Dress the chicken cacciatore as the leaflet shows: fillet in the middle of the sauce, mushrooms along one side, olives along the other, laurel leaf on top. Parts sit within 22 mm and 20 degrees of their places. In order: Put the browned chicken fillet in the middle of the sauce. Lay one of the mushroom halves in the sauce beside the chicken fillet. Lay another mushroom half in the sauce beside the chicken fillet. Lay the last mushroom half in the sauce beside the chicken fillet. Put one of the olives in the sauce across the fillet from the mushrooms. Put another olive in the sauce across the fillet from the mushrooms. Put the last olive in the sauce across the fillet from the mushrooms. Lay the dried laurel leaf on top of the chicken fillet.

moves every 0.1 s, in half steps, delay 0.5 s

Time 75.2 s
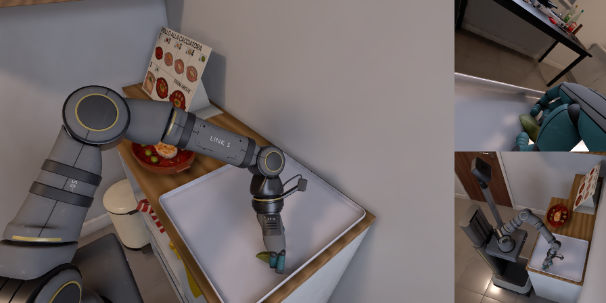C539 R525632322512599499493500400017t514519590i514560591m505537563e449553336

Rt501505500i501495500
hold
R500502500i501495500
Ri500496500
hold
Rt500497500i500499500
R502502499t499500499i500497499m500500499
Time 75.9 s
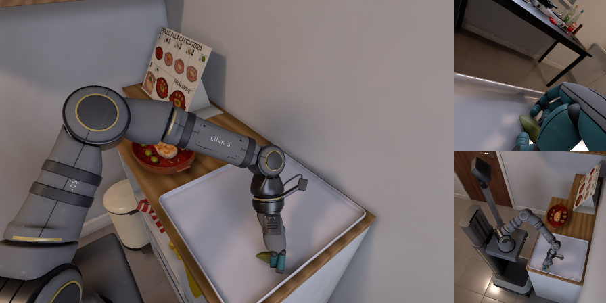C539 R526632322512599499493500400013t514521591i514558592m505537563e449553336

Ri501497498m500500497
Rt500503499i501496498
Ri500496499m500500497
Rm500500497
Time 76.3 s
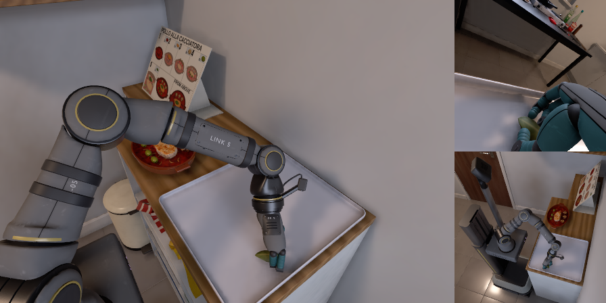C539 R525632322512599499493500400009t515524591i515554592m505537563e449553336

Ri500496499
Rm500500498
hold
R499498498
